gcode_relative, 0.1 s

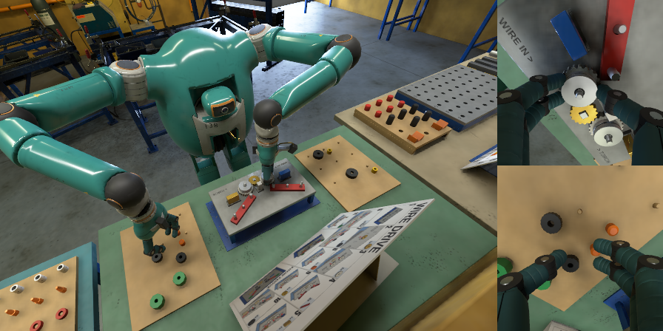R 445 -312 66, -1 0 -100, -69 72 1, 29, tips 0 -24 145, 12 22 147, -12 22 147. L 403 37 88, -1 -1 -100, 85 -53 0, 32, tips 0 25 145, 12 -23 146, -12 -24 146. Base. Camera 809 -193 650, -62 26 -74, 46 89 -7

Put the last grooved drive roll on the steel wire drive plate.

T1 G91 G1 X0.0 Y0.0 Z0.0 A0.0 B0.0 C0.0 S28.9
T2 G91 G1 X0.0 Y0.0 Z2.0 A0.0 B0.0 C0.0 S35.2
T2 M100 (thumb) 0.0 1.4 0.1
T2 M100 (index) 0.0 -1.2 0.0
T2 M100 (middle) 0.0 -1.3 -0.1
